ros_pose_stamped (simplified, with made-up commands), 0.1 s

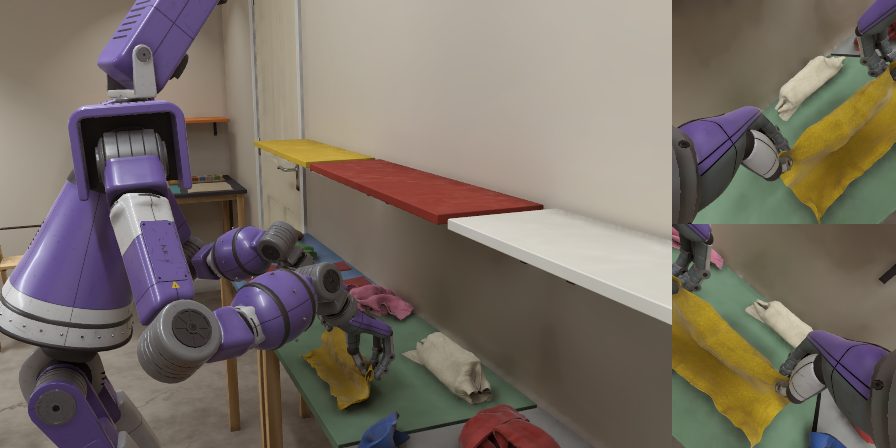R 432 -218 69, 3 1 -100, 99 16 3, 0, tips 15 41 123, 20 55 125, 4 55 125, -12 51 122. L 430 -8 79, 3 0 -100, -99 15 -3, 0, tips 16 -42 122, 21 -57 124, 4 -57 124, -13 -54 122. Base. Camera 17 -1287 605, 31 93 -22, 95 -32 -2
right_pose: {position: {x: 0.4319, y: -0.2183, z: 0.0692}, orientation: {x: 0.649, y: 0.760, z: 0.012, w: 0.010}}
right_gripper: {position: 0.0000}
right_thumb: {thumb_x: 0.0154, thumb_y: 0.0406, thumb_z: 0.1229}
right_index: {index_x: 0.0204, index_y: 0.0552, index_z: 0.1250}
right_middle: {middle_x: 0.0036, middle_y: 0.0551, middle_z: 0.1248}
right_ring: {ring_x: -0.0125, ring_y: 0.0506, ring_z: 0.1220}
left_pose: {position: {x: 0.4303, y: -0.0077, z: 0.0793}, orientation: {x: -0.650, y: 0.759, z: -0.010, w: 0.011}}
left_gripper: {position: 0.0002}
left_thumb: {thumb_x: 0.0162, thumb_y: -0.0418, thumb_z: 0.1216}
left_index: {index_x: 0.0212, index_y: -0.0567, index_z: 0.1242}
left_middle: {middle_x: 0.0039, middle_y: -0.0573, middle_z: 0.1243}
left_ring: {ring_x: -0.0127, ring_y: -0.0543, ring_z: 0.1219}
base: {forward: 0.0000, left: 0.0000, turn_left: 0.000}

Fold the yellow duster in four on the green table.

right_pose: {position: {x: 0.4449, y: -0.2180, z: 0.0582}, orientation: {x: 0.653, y: 0.758, z: 0.010, w: 0.006}}
right_thumb: {thumb_x: 0.0163, thumb_y: 0.0465, thumb_z: 0.1209}
right_index: {index_x: 0.0205, index_y: 0.0509, index_z: 0.1229}
right_middle: {middle_x: 0.0037, middle_y: 0.0541, middle_z: 0.1244}
right_ring: {ring_x: -0.0125, ring_y: 0.0505, ring_z: 0.1220}
left_pose: {position: {x: 0.4443, y: -0.0076, z: 0.0662}, orientation: {x: -0.654, y: 0.757, z: -0.007, w: 0.008}}
left_gripper: {position: 0.0004}
left_thumb: {thumb_x: 0.0163, thumb_y: -0.0434, thumb_z: 0.1210}
left_index: {index_x: 0.0210, index_y: -0.0558, index_z: 0.1237}
left_middle: {middle_x: 0.0039, middle_y: -0.0580, middle_z: 0.1238}
left_ring: {ring_x: -0.0127, ring_y: -0.0542, ring_z: 0.1219}
base: {forward: -0.0001, left: 0.0000, turn_left: 0.000}
